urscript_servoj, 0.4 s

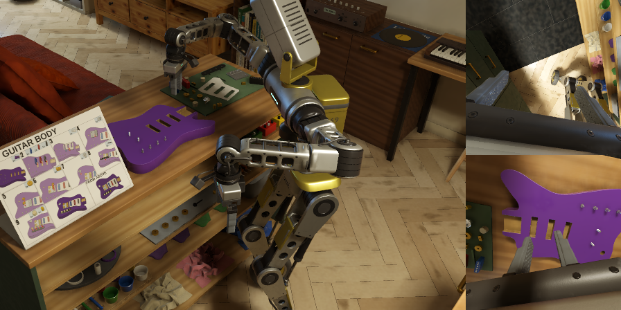R joints 117 68 -104 109 -77 97 -106, 396 -317 205, 0 1 -100, 54 84 1, 36. L joints -15 111 23 99 111 -93 17, 379 432 236, 0 0 -100, 0 -100 0, 110. Torso joints 424. Base. Camera 648 1440 1189, -22 -78 -59, -97 24 4
servoj([2.0487, 1.1862, -1.8206, 1.9110, -1.3359, 1.6892, -1.8575]) # right
rq_move(172) # right
servoj([-0.2666, 1.9437, 0.3944, 1.7304, 1.9431, -1.6150, 0.2917]) # left
rq_move(0) # left
set_torso([0.424])
set_base([0.000, 0.000, 0.0000])

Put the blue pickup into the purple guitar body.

servoj([1.9976, 1.4235, -1.8320, 1.8713, -1.4653, 1.7066, -1.9474]) # right
rq_move(183) # right
servoj([-0.2702, 1.9466, 0.3954, 1.7302, 1.9444, -1.6124, 0.2924]) # left
set_base([0.000, 0.000, 0.0001])
